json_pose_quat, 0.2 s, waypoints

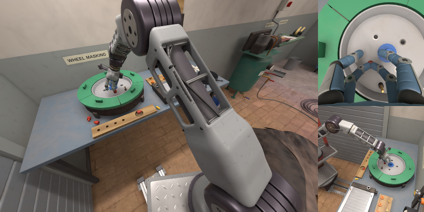R 924 433 123, 8 41 -91, 99 -17 1, 34, tips 18 -25 147, 18 25 147, -18 5 147, -18 -8 147. Base. Camera 302 180 552, 69 -8 -72, -11 -99 0
{"arm": {"position": [0.924, 0.433, 0.123], "rotation": [0.137, -0.746, -0.631, -0.166], "gripper": 0.034, "thumb": [0.018, -0.025, 0.147], "index": [0.018, 0.025, 0.147], "middle": [-0.018, 0.005, 0.147], "ring": [-0.018, -0.008, 0.147]}, "base": [0.000, 0.000, 0.000]}

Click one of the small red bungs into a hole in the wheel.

{"arm": {"position": [0.923, 0.434, 0.113], "rotation": [0.144, -0.745, -0.630, -0.164], "middle": [-0.018, 0.009, 0.150], "ring": [-0.018, -0.006, 0.147]}, "base": [0.000, 0.000, 0.001]}
